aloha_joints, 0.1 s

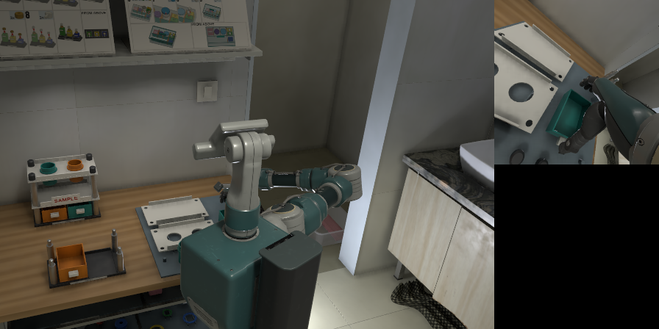R joints 75 84 -92 106 50 -51 61, 512 -425 87, 1 0 -100, 93 -37 1, 96, tips 15 -24 116, 21 117 116, 4 119 118, -12 119 114, -28 115 94. Torso joints 685. Base. Camera -563 638 1092, 61 -64 -47, -70 -72 7
[1.316, 1.459, -1.604, 1.851, 0.879, -0.892, 1.060, 1.00, 0.015, -0.024, 0.116, 0.021, 0.117, 0.116, 0.004, 0.119, 0.118, -0.012, 0.119, 0.114, -0.028, 0.115, 0.094, 0.685, 0.000, 0.000, 0.000]

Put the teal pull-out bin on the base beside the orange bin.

[1.300, 1.453, -1.611, 1.844, 0.858, -0.876, 1.079, 1.00, 0.015, -0.024, 0.115, 0.021, 0.117, 0.116, 0.004, 0.118, 0.119, -0.012, 0.119, 0.115, -0.028, 0.115, 0.094, 0.685, 0.000, 0.000, 0.000]
